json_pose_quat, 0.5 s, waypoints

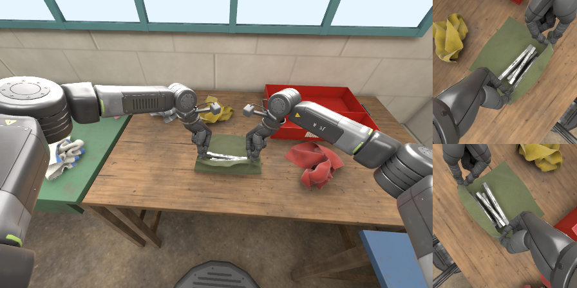R 480 -95 864, -59 1 -80, 74 40 -54, 0, tips 16 42 122, 17 56 124, 7 45 63, -10 43 56, -22 42 51. L 487 83 864, -58 0 -82, -76 38 53, 0, tips 14 -37 125, 17 -49 125, 6 -45 63, -10 -43 56, -22 -42 51. Base. Head 4 46. Camera 97 6 1373, 66 5 -75, 7 -100 0
{"right": {"position": [0.480, -0.095, 0.864], "rotation": [0.264, -0.521, -0.794, 0.168], "gripper": 0.000, "thumb": [0.016, 0.042, 0.122], "index": [0.017, 0.056, 0.124], "middle": [0.007, 0.045, 0.063], "ring": [-0.010, 0.043, 0.056], "little": [-0.022, 0.042, 0.051]}, "left": {"position": [0.487, 0.083, 0.864], "rotation": [0.252, 0.531, -0.791, -0.168], "gripper": 0.000, "thumb": [0.014, -0.037, 0.125], "index": [0.017, -0.049, 0.125], "middle": [0.006, -0.045, 0.063], "ring": [-0.010, -0.043, 0.056], "little": [-0.022, -0.042, 0.051]}, "base": [0.000, 0.000, 0.000], "head": [0.070, 0.804]}

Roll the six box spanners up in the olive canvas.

{"right": {"position": [0.487, -0.096, 0.862], "rotation": [0.287, -0.515, -0.786, 0.184], "thumb": [0.020, 0.074, 0.104], "index": [0.023, 0.024, 0.105]}, "left": {"position": [0.494, 0.083, 0.862], "rotation": [0.278, 0.525, -0.783, -0.182], "thumb": [0.021, -0.077, 0.102], "index": [0.026, -0.012, 0.100], "ring": [-0.011, -0.043, 0.056], "little": [-0.021, -0.041, 0.051]}, "head": [0.072, 0.804]}
